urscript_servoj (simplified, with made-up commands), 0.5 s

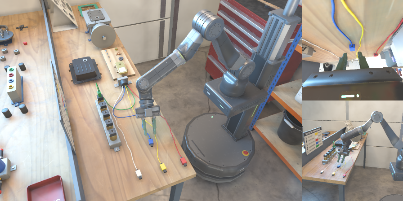R joints 0 50 66 52 59 82, 684 114 49, 21 68 -71, -95 30 0, 32. Torso joints 403. Base. Camera 993 684 932, -33 -61 -72, -88 47 1
servoj([-0.0062, 0.8700, 1.1603, 0.8992, 1.0365, 1.4287])
rq_move(181)
set_torso([0.403])
set_base([0.000, 0.000, 0.0000])

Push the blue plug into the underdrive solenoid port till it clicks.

servoj([-0.0132, 0.8841, 1.1549, 0.9034, 1.0271, 1.4266])
